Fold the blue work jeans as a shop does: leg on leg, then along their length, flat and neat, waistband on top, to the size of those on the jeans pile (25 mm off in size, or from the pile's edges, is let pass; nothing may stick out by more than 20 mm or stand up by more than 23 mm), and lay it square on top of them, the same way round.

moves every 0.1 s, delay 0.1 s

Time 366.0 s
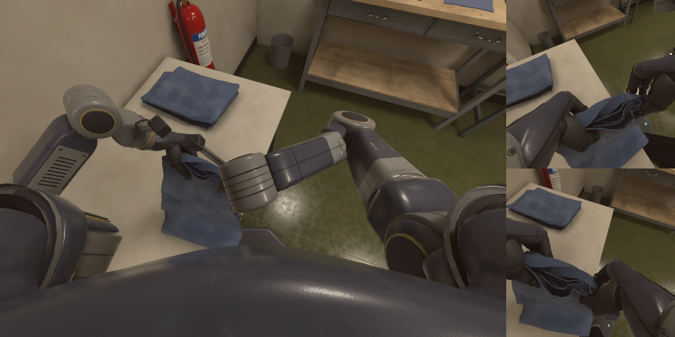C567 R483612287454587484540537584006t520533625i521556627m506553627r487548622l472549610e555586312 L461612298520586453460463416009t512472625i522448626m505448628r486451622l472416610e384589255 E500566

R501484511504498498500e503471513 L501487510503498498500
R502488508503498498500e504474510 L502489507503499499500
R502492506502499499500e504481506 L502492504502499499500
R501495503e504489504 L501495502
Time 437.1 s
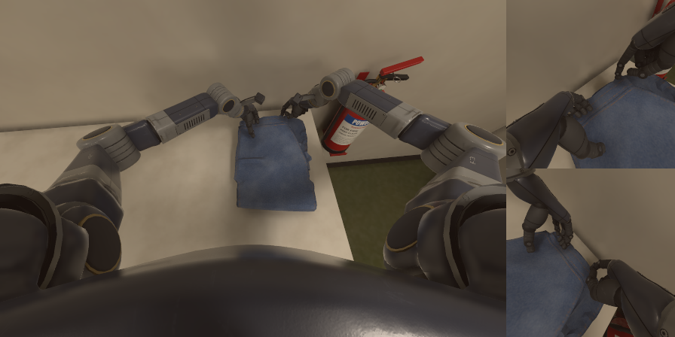C567 R540647362496597476457520588000t532578595i528609622m505540564r490538559l478537555e603581292 L502655361530591473483478404065t515493625i521414625m504413625r488413622l472411609e420593300 E500566

R503491493e506492498
R503493489e507494495 Li501499501
R503495489
R503497492
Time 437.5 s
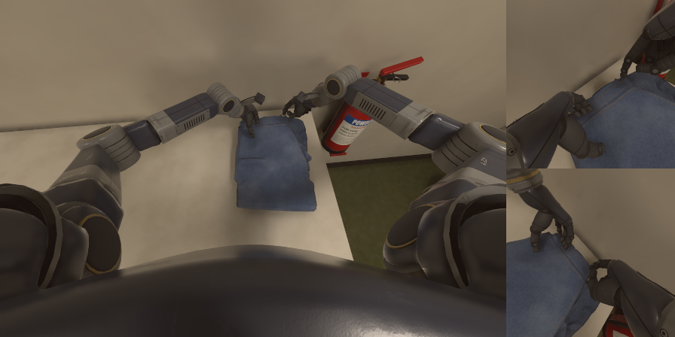C567 R541644358496597477457520588000t532578595i529610621m505540564r490538559l478537555e607579290 L502655361530591473484477404064t515493625i522414626m505413625r488413622l472411609e420594300 E500566

R501499494 Li500499500
Lm499499501
hold
hold
Li499499499
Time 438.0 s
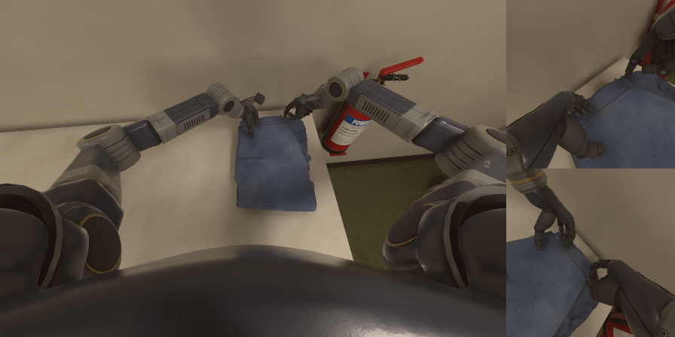C567 R542644357496597476457520588000t532578595i529610621m505540564r490538559l478537555e608579289 L502655361530591473484478404064t515493625i521414626m504414626r488413622l472411609e420594300 E500566

R500501500
R500505500501500500500
R499508501 Li500498500
R499510501501500501500 Lm500498500
R499511501
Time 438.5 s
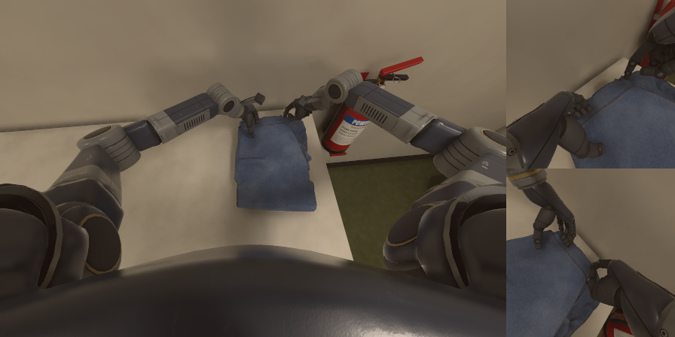C567 R542646358496597477457519588000t532578595i529610621m505540564r490538559l478537555e607580289 L502655361530591473484478404064t515493625i521414625m504414626r488413622l472411609e420594300 E500566

R500509501501500500500 Li500499500m500499499
R499505501
R499502500
hold
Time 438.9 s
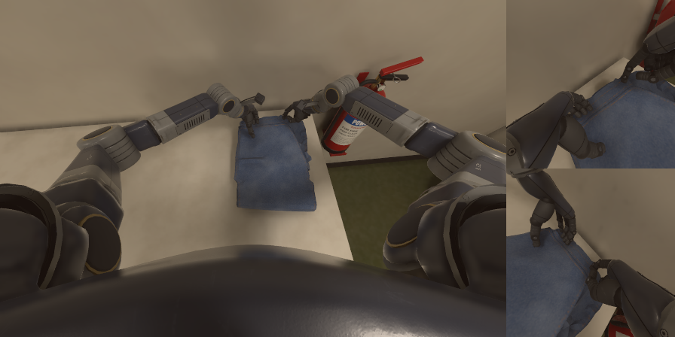C567 R541650359496597478457518588000t532578595i529610621m505540564r490538559l478537555e606583288 L502655361530591473484478404065t515493625i521413625m504413625r488413622l472411609e420594300 E500566

hold
R500500499 Lm500499501
R500502499
R500504499
R499505499
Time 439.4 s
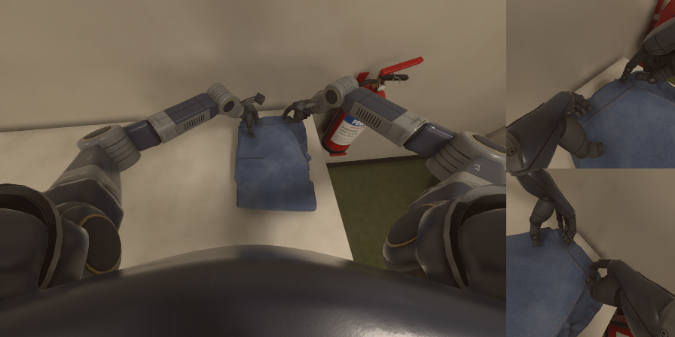C567 R541650359495597478457518588000t532578595i529610621m505540564r490538559l478537555e606583288 L502655361530591473484478404065t515493625i521413625m504413625r488413622l472411609e420594300 E500566

R499505499
R500505499
R500505499
R500505500
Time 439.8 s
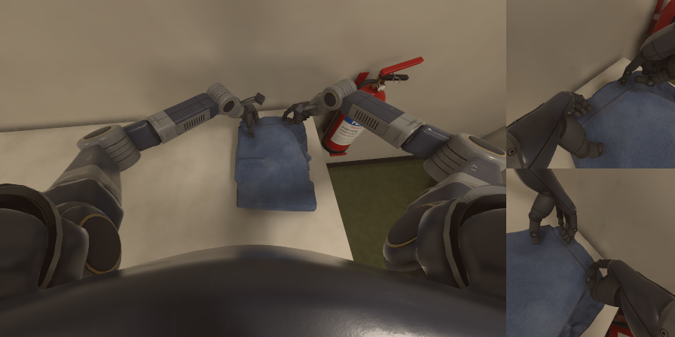C567 R541653358495597478457518588000t532578595i529610621m505540564r490538559l478537555e606584288 L502655361530591473484478404065t515493625i521413625m504413625r488413622l472411609e420594300 E500566

R499505500 Li500499501
R499505499e499500502
R500506499i499501500e499500502
R500506499500500500500
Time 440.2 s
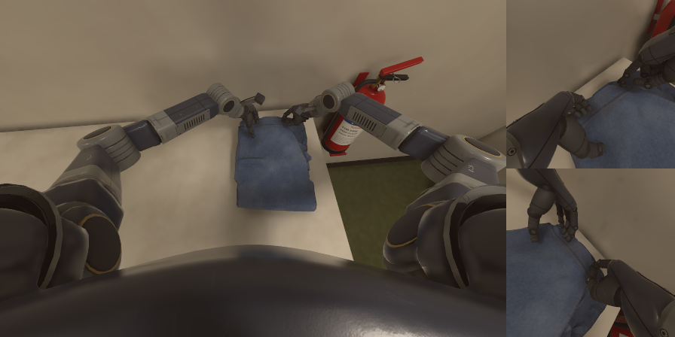C567 R541655359495598478457518588000t532578595i529609621m505540564r490538559l478537555e605585288 L502655361530591473484478404065t515493625i521413626m504413625r488413622l472411609e420594300 E500566

R500507499
R500507499
R500508499
Li500500499
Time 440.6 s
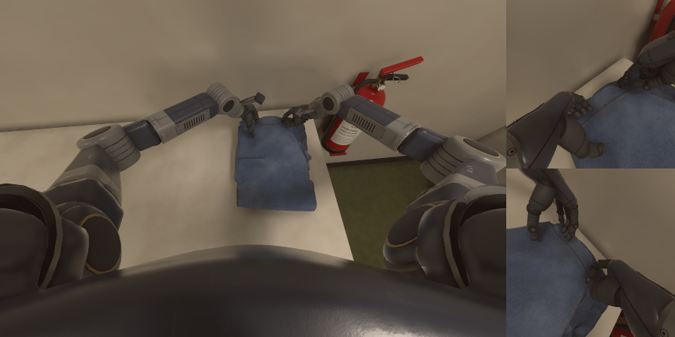C567 R541656359494598479456516588000t532578595i529609622m505540564r490538559l478537555e605586288 L502655361530592474484478404065t515493625i521413626m504413625r488412622l472411609e420594300 E500566

Ri499502499
R500500500499500499500i498502499 L500500500500500500500
R500500499i498503499
hold
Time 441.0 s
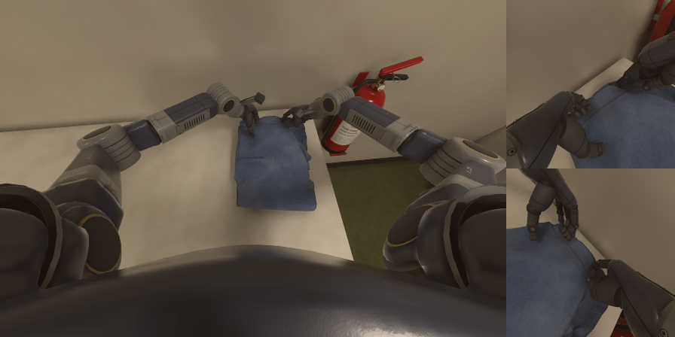C567 R541656359493598481456515589000t532578595i529609621m505540564r490538559l478537555e605586287 L502655361530592474484478404065t515493625i521413625m504413625r488412622l472411609e420594300 E500566

Lm499499500
hold
hold
R500500499498500498500
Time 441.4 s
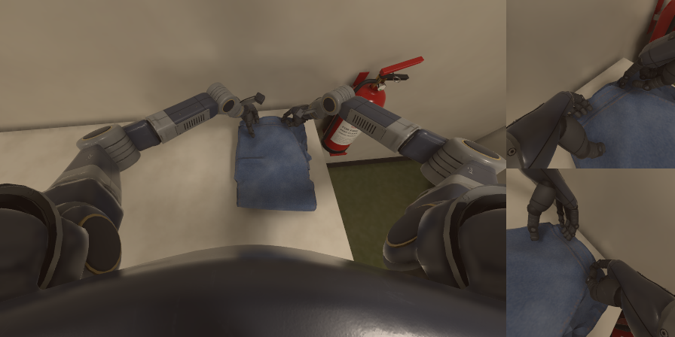C567 R541656359494598480456515589000t532578595i529609621m505540564r490538559l478537555e605586287 L502655361530592474484478404065t515493625i521413625m504413625r488412622l472411609e420593300 E500566

R500496499
R500491499497501498500i498503499
R500486499497501498500 Lm500500499
R500483496 Lm501500500
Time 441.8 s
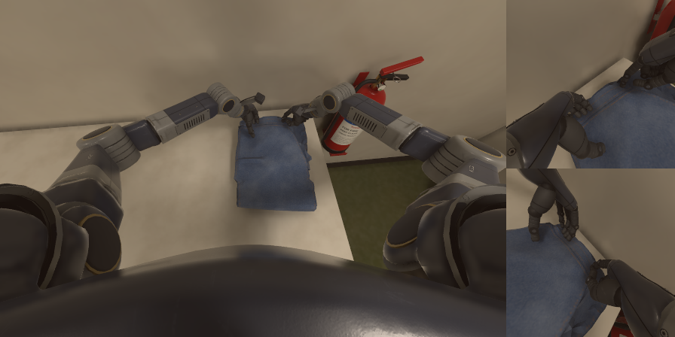C567 R541653359495597478457518588000t532578595i528611621m505540564r490538559l478537555e605584288 L502655361530592474484478404064t515493625i521414625m503413625r488412622l472411609e420593300 E500566

R500482492i501500500
R501486488i501498501
R502493484i502498501e507495494
R502497481 Lm500499500
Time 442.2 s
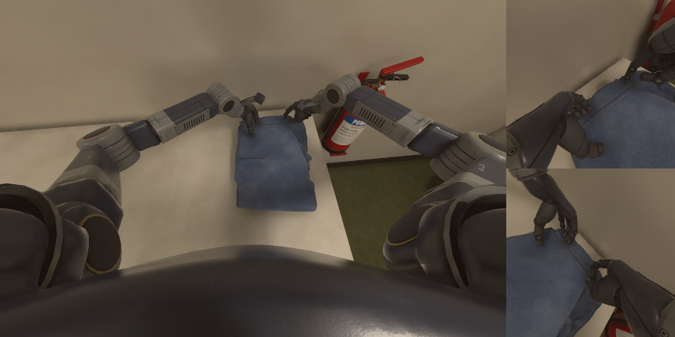C567 R542647356496597477457519588000t532578595i528612621m505540564r490538559l478537555e608582287 L502655361530592474484478404064t515493625i521414625m504414625r488412622l472411609e420593300 E500566

R501499481 Li500499501
R501504484i500499500
R500507489
R499508494
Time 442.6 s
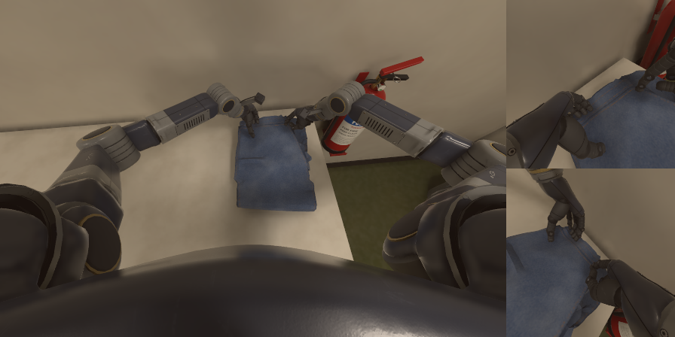C567 R543648348496597477457519588000t532578595i529610622m505540564r490538559l478537555e611583281 L502655361530592474484478404064t515493625i521414626m504413625r488412622l472411609e420594300 E500566

R500507497
R500504498
Li499498499
hold
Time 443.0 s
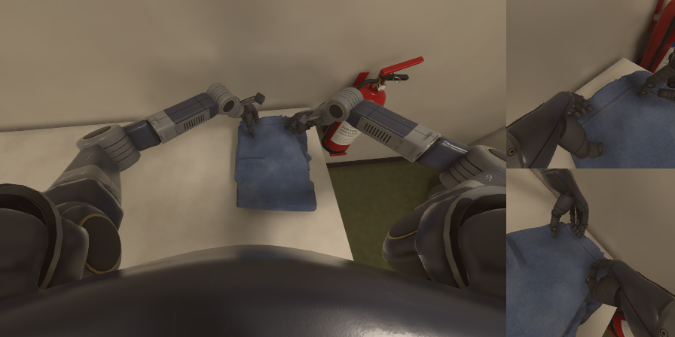C567 R543651347496597477457519588000t532578595i529609621m505540564r490538559l478537555e611584281 L502655361530592474484478404064t515493625i521414626m504413625r488412622l472411609e420593300 E500566

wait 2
R500500499 Li500499500
R500502499
R500504499
R499505499
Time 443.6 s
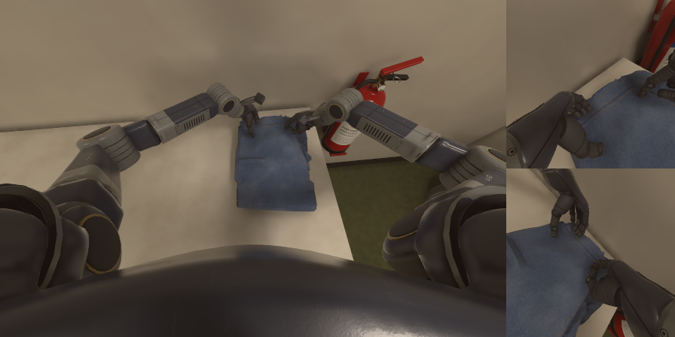C567 R543651347496597477457519588000t532578595i529610621m505540564r490538559l478537555e611584281 L502655361530592474484478404065t515493625i521413625m504413625r488412622l472411609e420594300 E500566

R499505499
R500505500 Li501499500
R500506500
R500506499
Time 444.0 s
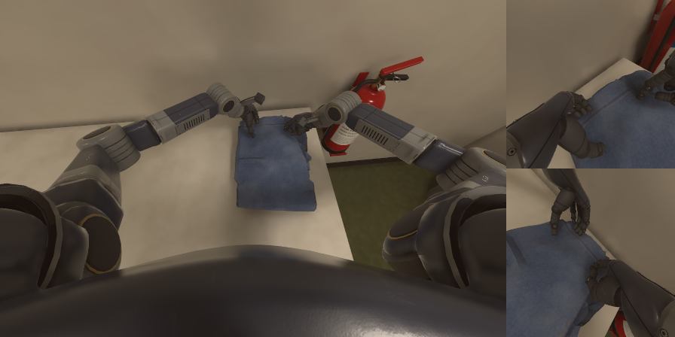C567 R543654347496597477457519588000t532578595i529609621m505540564r490538559l478537555e610586280 L502655361530592474484478404065t515493625i521413625m504413625r488412622l472411609e420594300 E500566

R500505499i500501500
R500505499
R500506499 Lm500500501
R500507499e498499504
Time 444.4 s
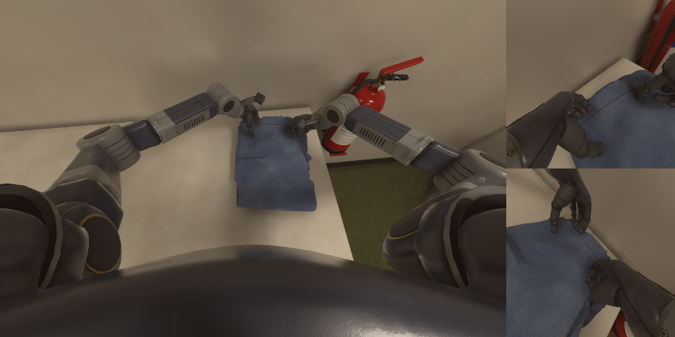C567 R543656347496597477457519588000t532578595i529610622m505540564r490538559l478537555e610587280 L502655361530592474484478404065t515493625i521413625m504413625r488412622l472411609e420594300 E500566

R500508499499500499500e498499505
R500509499 Li499499500
R500500500500500500500i499501499
R500499499498500499500
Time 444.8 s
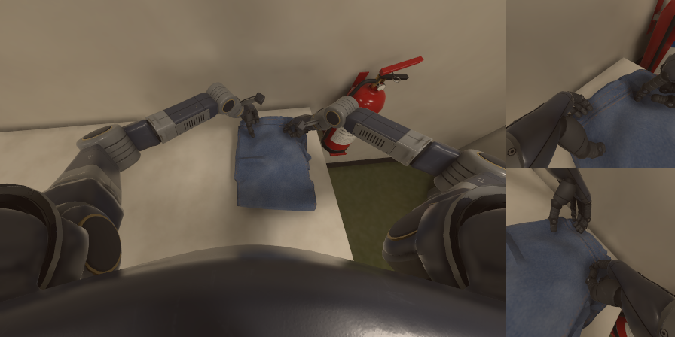C567 R543657348495598479457517589000t532578595i530609622m505540564r490538559l478537555e610587281 L502655361530592474484478404065t515493625i521413625m504413626r488412622l472411609e420594301 E500566

hold
Li500500501m500500499
Ri498502500
L499500499
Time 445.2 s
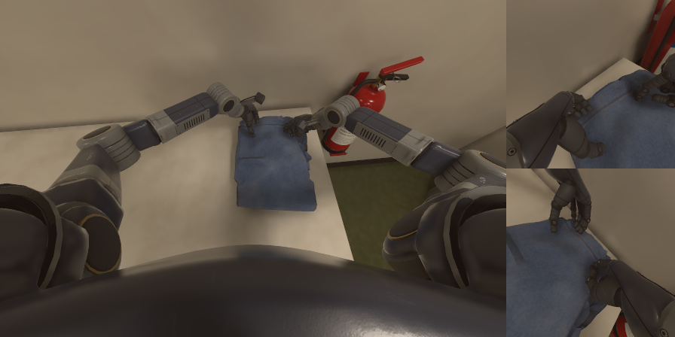C567 R543656347495597478457518588000t532578595i529609621m505540564r490538559l478537555e610586280 L502655361530592474484478404064t515493625i521414625m504414626r488412622l472411609e420593300 E500566

Li500499500
R500501499498500498500i499502499 L500499500
R500499499 L500497499i500499499
R500495499 L499493499
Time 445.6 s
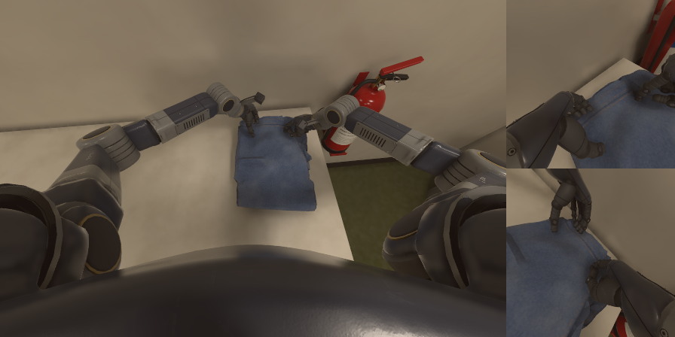C567 R543656347496597477456519588000t532578595i529610621m505540564r490538559l478537555e610586281 L502654361530592474484478404064t515493625i521414626m504413625r488412622l472411609e420593300 E500566

R500491499 L499489499499500500500
R500486499 L500486499
R500482499 L500483499499500501500
R501481498 L499481497i500501500
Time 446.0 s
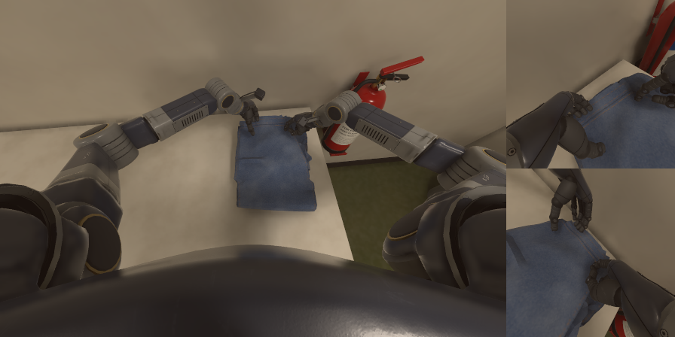C567 R543652347497597477457520588000t532578595i528611621m505540564r490538559l478537555e611584281 L502651361530591473484477404065t515493625i521413625m504413625r488412622l472411609e419592300 E500566

R503481497i501499501e505489500 L498480493499500500500
R506481497501500500500e506488499 L497481491
R506482497 L497484490
R508484497500501501500 L497487488501500500500e491495498
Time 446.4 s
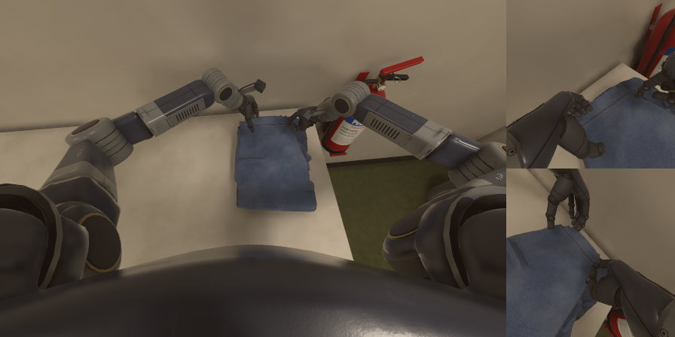C567 R544644346497597477457519588000t532578595i529611621m505540564r490538559l478537555e613580280 L501642359530591472484476404064t515493625i521413625m504413625r488412622l472411609e417589301 E500566

R508486497499503501500 L496488487503498501500
R509487498499505502500 L497490484503497501500
R510488498499505503500 L497491482503498501500
R509490497498505503500 L497493482502498501500
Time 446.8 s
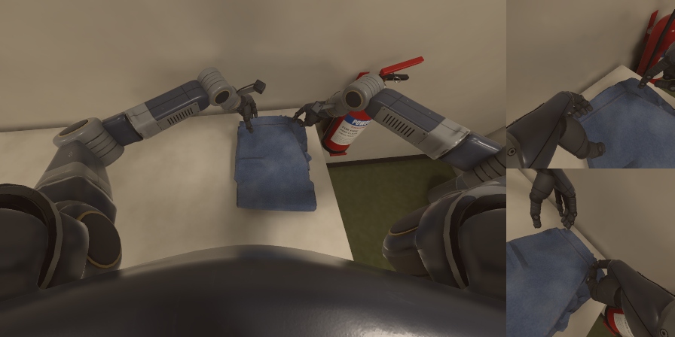C567 R549637346493597477461519590000t532578595i529610622m505540564r490538559l478537555e617577276 L500637352530593476487479403064t515493625i521414625m504413625r488412622l472411609e412588298 E500566

R508492498499505502500 L497495484502498501500
R506495499499503501500 L498497487
R505497499499502501500 L498499491501499500500
L499500494
